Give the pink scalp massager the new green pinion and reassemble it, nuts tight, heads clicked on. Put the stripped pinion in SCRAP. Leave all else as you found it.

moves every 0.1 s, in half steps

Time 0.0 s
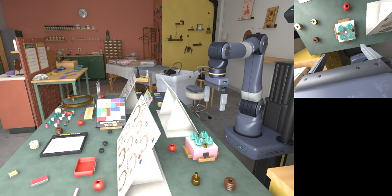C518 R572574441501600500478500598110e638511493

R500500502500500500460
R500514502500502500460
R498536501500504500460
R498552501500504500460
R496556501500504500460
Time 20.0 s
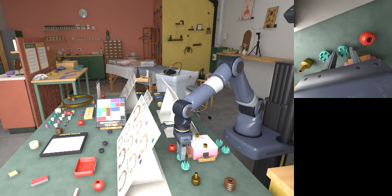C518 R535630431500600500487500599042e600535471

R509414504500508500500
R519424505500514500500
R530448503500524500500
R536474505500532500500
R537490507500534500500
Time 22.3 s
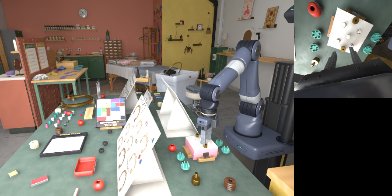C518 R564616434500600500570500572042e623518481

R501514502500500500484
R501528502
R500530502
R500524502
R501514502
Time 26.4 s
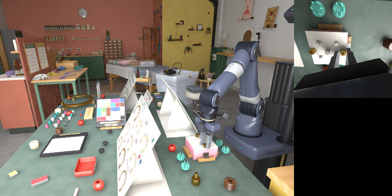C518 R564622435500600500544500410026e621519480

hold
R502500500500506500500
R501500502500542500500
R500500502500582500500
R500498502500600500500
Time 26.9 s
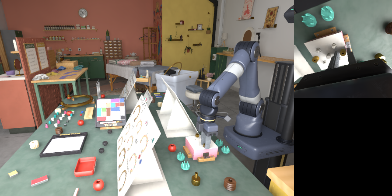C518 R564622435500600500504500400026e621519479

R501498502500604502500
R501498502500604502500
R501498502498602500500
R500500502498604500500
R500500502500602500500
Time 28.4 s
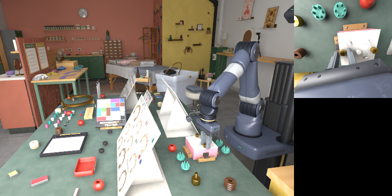C518 R564622435500600500467500594026e621519479

R500498502500602500500
R501498502500602500500
R502498500498602501500
R500498502498602501500
R500500502500602500500
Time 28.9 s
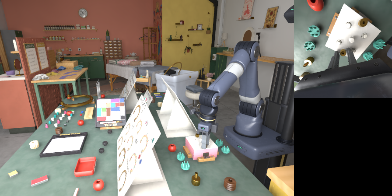C518 R564622435500600500567500574026e621519480

R501500502500604500500
R502498500500602500500
R502498500498602500500
R500500502498602501500
R500498502500602502500
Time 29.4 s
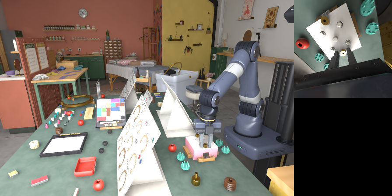C518 R564622435500600499599500486026e621519480

R501498502500604500500
R501500502500596500500
R501500502500558500500
R500498500500520500500
hold
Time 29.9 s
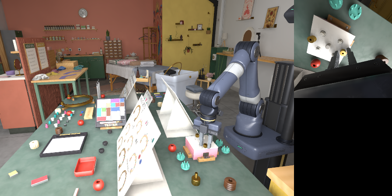C518 R564622434500600500576500435026e621519479

hold
R501498502498498500474
hold
R501500502500500500500
hold
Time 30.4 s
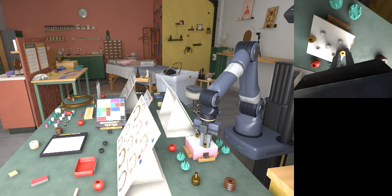C518 R564622434500600500577500436016e621519480

R500500502500492500500
R501500502500456500500
R501500502502418500500
R501500502502402500500
R500500502500398500500
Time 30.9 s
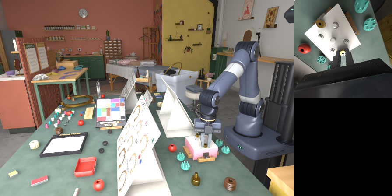C518 R564622434500600500600500492016e621519480

R500500502500398500500
R500500502500396500500
R500500502500398500500
R500500502500398500500
R500500502500398500500
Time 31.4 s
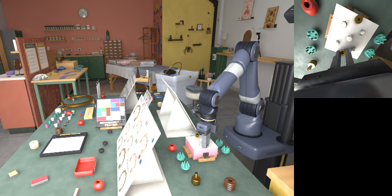C518 R564622434501600499562500578016e621519480

R500500502502398500500
R500500502502396500500
R500500502500398500500
R498500501500398500500
R498500501500396500500
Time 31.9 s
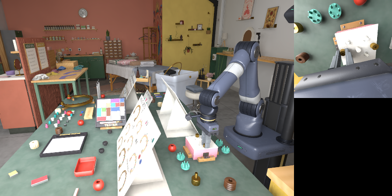C518 R564622435501600500479500598016e621519479

R498500501500396500500
R498500501502396500500
R498500501502398500500
R498500500500398500500
R500500500500396500500
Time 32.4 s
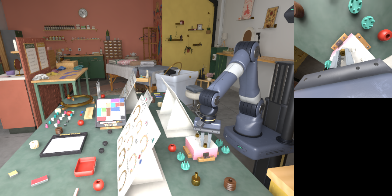C518 R564622435501600500407500537016e621519479

R500500500500398500500
R500500500500398500500
R500500500500398500500
R500500500500398500500
R500500500500398500500
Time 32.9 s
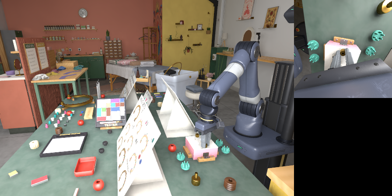C518 R564622435500600500423500436016e621519480

R500500500500398500500
R500500500502398500500
R500500500502398500500
R500500500500396500500
R500500500500398500500
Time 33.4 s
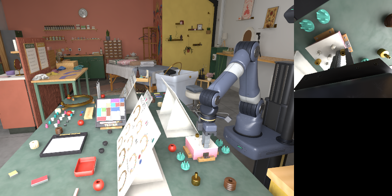C518 R564622435500600500511500401016e621519480

R501500502500404500500
R501500502500442500500
R501500502500480500500
hold
hold
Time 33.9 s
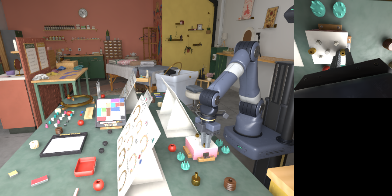C518 R564622435500600500545500411016e621519480

R501500502500500500510
hold
hold
hold
R500498502500524500500
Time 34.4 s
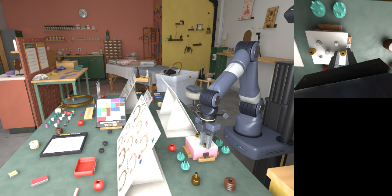C518 R564622435500600500543500410026e621519480

R500498502500566500500
R500498500500592500500
R502498500500600502500
R501500502500602502500
R500498502498604500500
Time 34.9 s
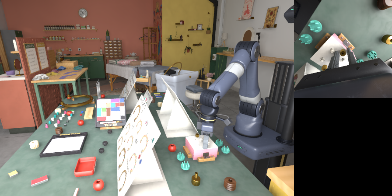C518 R564622435499600500466500406026e621519479

R500498502498604500500
R501498502500602500500
R501500502500602500500
R500500502500604500500
R500498502500602500500
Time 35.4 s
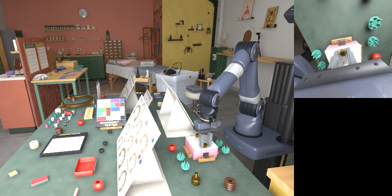C518 R564622435500600501401500486026e621519479

R501498502498602500500
R501498502498600501500
R502498500500600500500
R502500500500602500500
R501500502500602500500
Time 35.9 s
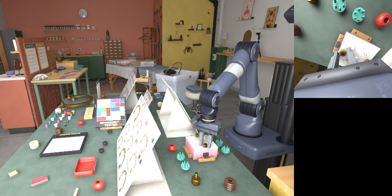C518 R564622435500600501425500566026e621519479

R501498502498604500500
R500498502498602500500
R500498502500602500500
R502500500500602500500
R502500500500604502500
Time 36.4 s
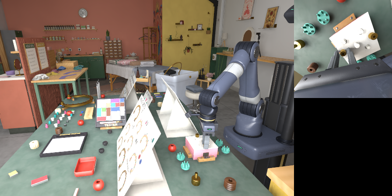C518 R564622435501600500523500597026e621519479

R501498502500602502500
R500498502498604500500
R500498502498602500500
R500500502500602500500
R502498500500604500500
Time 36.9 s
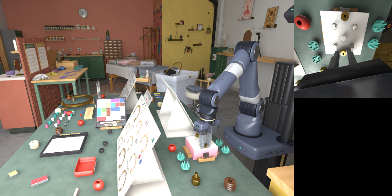C518 R564622435500600500590500544026e621519480

R502498500500602502500
R501498502500602502500
R500500502498602500500
R500500502498602500500
R501498502500580500500
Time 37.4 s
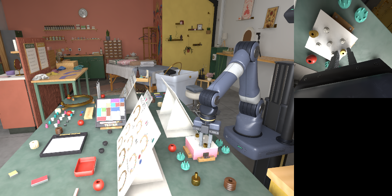C518 R564622435500600500583500444026e621519480

R501498502500538500500
hold
hold
hold
R502498500500498500473
hold
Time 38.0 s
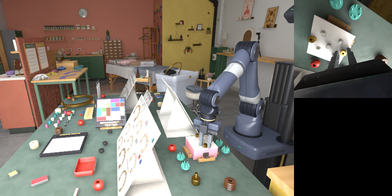C518 R564622435500600500577500436026e621519480

hold
R500500502
hold
hold
R500500502500478500500
R500500502500436500500
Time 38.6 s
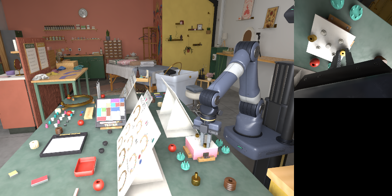C518 R564622435500600500581500442016e621519480

R500500502500406500500
R500500502500400500500
R500500502500398500500
R500500502500396500500
R500500502500396500500
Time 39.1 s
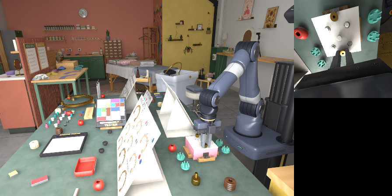C518 R564622434500600499598500521016e621519480

R500500502500396500500
R500500502502396500500
R500500502502398500500
R500500502500398500500
R500500502500398500500
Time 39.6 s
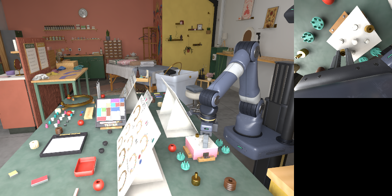C518 R564622435501600500528500596016e621519480

R500500502500396500500
R500500502502398500500
R500500502502396500500
R500500502502398500500
R500500502502398500500
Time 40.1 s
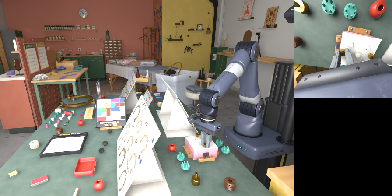C518 R564622435501600500436500577016e621519480

R500500502502398500500
R500500502502398500500
R500500502500398500500
R500500500500398500500
R500500500502398500500
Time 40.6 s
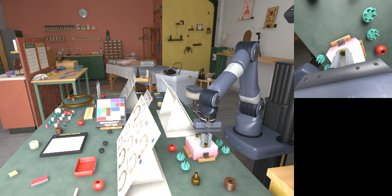C518 R564622435500600500400500500016e621519480

R500500500502396500500
R500500500500398500500
R500500500500398500500
R500500500500396500500
R500500500500396500500
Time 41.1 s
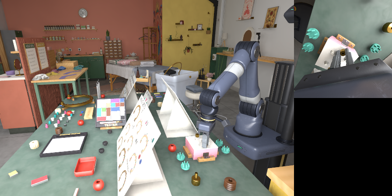C518 R564622435500600500453500412016e621519480

R500500502500398500500
R500500502500398500500
R500500502502398500500
R500500502502422500500
R500500502500464500500
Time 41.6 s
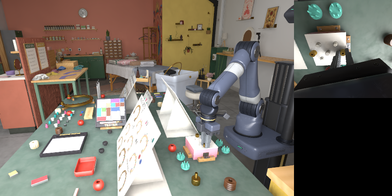C518 R564622435500600500536500407016e621519480

R500500502500490500500
hold
hold
R500500502500502500510
R500500502500502500509
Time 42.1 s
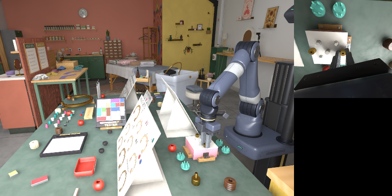C518 R564622435500600500544500410023e621519480

hold
hold
R502498500500522500500
R502498500500564500500
R501498502500592500500
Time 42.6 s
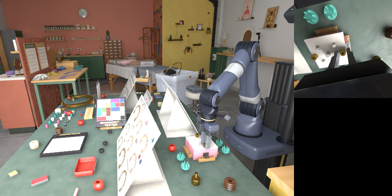C518 R564622434500600500514500401025e621519480

R501498502500600500500
R501498502500604500500
R500500502500604502500
R500500502500602502500
R501498502498602500500
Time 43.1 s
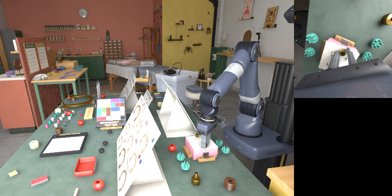C518 R564622435499600501425500433025e621519479

R501498502498604500500
R501498502500602500500
R502500500500602500500
R500500500500602500500
R500498502498602500500
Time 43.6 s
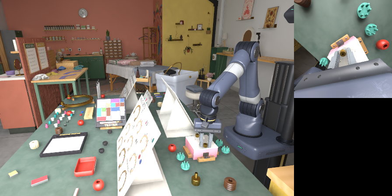C518 R564622434500600501401500516025e621519479

R501498502498600500500
R501498502500602500500
R501498502500602500500
R501498502500604502500
R501500502500604502500
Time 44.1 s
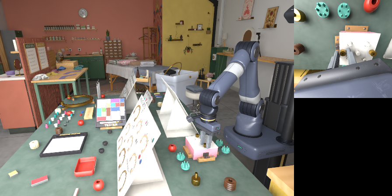C518 R564622435500600501466500594025e621519479

R500500500498602500500
R500498500498602500500
R501498502500602500500
R501498502500602500500
R500500502498602500500
